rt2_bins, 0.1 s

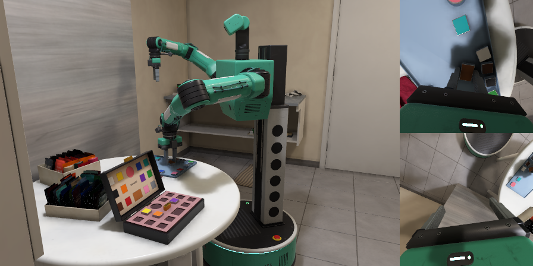R 468 -340 1106, 0 0 -100, 0 100 0, 110. L 465 120 741, 1 0 -100, -94 -35 -1, 32. Base. Camera 666 1563 1258, -23 -94 -25, -97 24 -1

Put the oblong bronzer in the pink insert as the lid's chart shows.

0 128 128 128 128 128 128 0 128 128 128 129 129 129 190 128 128 128
